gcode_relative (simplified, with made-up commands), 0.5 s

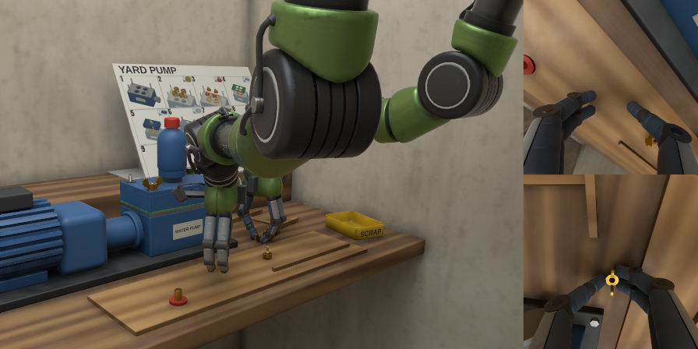R 590 -169 17, 0 0 -100, -96 -27 0, 13, tips 0 -16 145, 12 14 147, -12 14 147. L 490 19 38, 0 0 -100, 65 -76 0, 43, tips 0 32 146, 12 -28 147, -12 -29 147. Base. Camera -200 574 375, 71 -67 -21, -68 -73 3

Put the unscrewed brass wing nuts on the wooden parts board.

T1 G91 G1 X0.6 Y-0.4 Z0.2 A0.0 B0.0 C0.0 S0.0
T1 M100 (thumb) 0.0 3.8 -1.3
T1 M100 (index) 0.0 -2.8 -1.3
T1 M100 (middle) 0.0 -2.1 -0.4
T2 G91 G1 X0.0 Y0.0 Z0.0 A0.0 B0.0 C0.0 S49.4
